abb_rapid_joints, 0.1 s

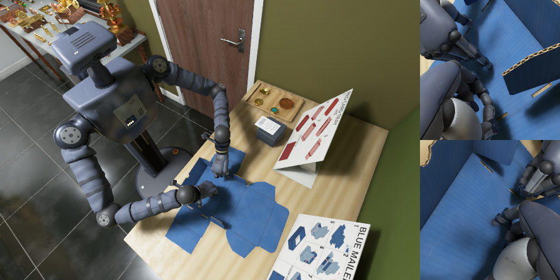R joints 50 26 -59 90 68 -71 -45, 525 -42 22, 16 -12 -98, -3 99 -13, 70, tips 16 -13 123, 15 101 125, 6 44 74, -10 40 66, -21 39 60. L joints 45 36 -55 103 60 -67 -34, 520 96 39, 23 14 -96, -17 98 11, 0, tips 17 -42 105, 19 -54 107, 6 -44 68, -10 -41 60, -22 -41 54. Torso joints 660. Base. Camera 778 -205 969, -39 37 -84, 79 60 -9
T_ROB_R: MoveAbsJ [49.8,25.5,-59.0,89.8,68.0,-71.4,-45.1], vmax, fine, tool0;
T_ROB_R: g_MoveTo 69.9;
T_ROB_R: Set_thumb [15.6,-12.6,122.8];
T_ROB_R: Set_index [15.5,100.8,125.1];
T_ROB_R: Set_middle [6.4,43.8,73.9];
T_ROB_R: Set_ring [-10.0,40.1,66.3];
T_ROB_R: Set_little [-20.9,39.0,59.6];
T_ROB_L: MoveAbsJ [45.0,35.9,-55.2,102.9,60.2,-67.4,-33.7], vmax, fine, tool0;
T_ROB_L: g_MoveTo 0.0;
T_ROB_L: Set_thumb [17.4,-42.3,105.4];
T_ROB_L: Set_index [18.9,-54.3,107.1];
T_ROB_L: Set_middle [6.4,-43.8,67.6];
T_ROB_L: Set_ring [-9.8,-41.5,60.4];
T_ROB_L: Set_little [-21.8,-40.7,54.3];
Set_torso [660.3];
Set_base [0.0,0.0,0.0];

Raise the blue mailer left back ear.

T_ROB_R: MoveAbsJ [50.2,24.4,-61.0,87.8,66.1,-72.9,-44.8], vmax, fine, tool0;
T_ROB_R: g_MoveTo 54.6;
T_ROB_R: Set_thumb [15.5,-12.7,122.8];
T_ROB_R: Set_index [21.1,91.7,126.9];
T_ROB_R: Set_middle [6.4,44.0,74.4];
T_ROB_R: Set_ring [-10.2,40.9,65.8];
T_ROB_R: Set_little [-20.5,39.1,59.4];
T_ROB_L: MoveAbsJ [46.6,35.6,-54.5,101.1,62.9,-68.4,-35.6], vmax, fine, tool0;
T_ROB_L: g_MoveTo 0.2;
T_ROB_L: Set_thumb [17.4,-41.3,105.4];
T_ROB_L: Set_index [18.9,-55.3,107.2];
T_ROB_L: Set_middle [6.4,-43.9,67.8];
T_ROB_L: Set_ring [-9.8,-41.5,61.4];
T_ROB_L: Set_little [-20.8,-39.7,55.3];
Set_torso [659.4];
